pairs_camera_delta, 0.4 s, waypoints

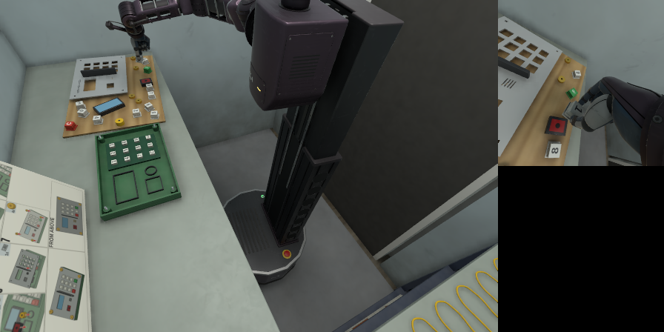R -469 -470 1027, -15 73 67, -11 -68 72, 11, tips 12 24 104, 13 56 105, 5 37 53, -9 35 48, -18 35 43. Base. Camera 1501, 7 -64 -77

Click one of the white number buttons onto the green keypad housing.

position x=-7 y=+76 z=-62 rotation rx=-20.7 ry=+9.0 rz=+18.3 grip=-11 thumb thumb_x=+2 thumb_y=+13 thumb_z=-4 index index_x=+2 index_y=-14 index_z=-4 middle middle_x=+0 middle_y=+0 middle_z=+0 ring ring_x=+0 ring_y=+0 ring_z=+0 little little_x=+1 little_y=-1 little_z=+1 | base forward=+0 left=+0 turn_left=+0.0
